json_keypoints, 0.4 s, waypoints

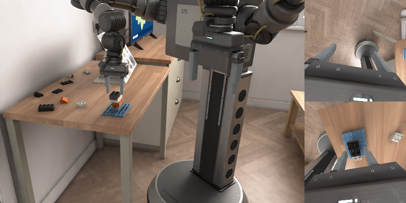R 407 -175 101, 0 0 -100, 65 -76 0, 50. L 459 371 307, 0 0 -100, 0 -100 0, 110. Base. Camera 952 759 516, -58 -72 -40, -79 62 2
{"right": {"points": [407.2, -174.5, 220.6, 384.6, -147.9, 100.5, 430.3, -201.6, 100.7]}, "left": {"points": [459.2, 371.1, 427.5, 459.2, 306.2, 307.4, 459.1, 436.2, 307.5]}, "base": [0.0, 0.0, 0.000]}

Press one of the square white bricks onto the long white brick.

{"right": {"points": [426.4, -199.7, 257.7, 406.2, -171.1, 137.6, 446.9, -228.6, 137.8]}, "left": {"points": [459.1, 371.0, 427.6, 459.2, 306.1, 307.6, 459.1, 436.1, 307.7]}, "base": [-0.3, 0.0, 0.000]}
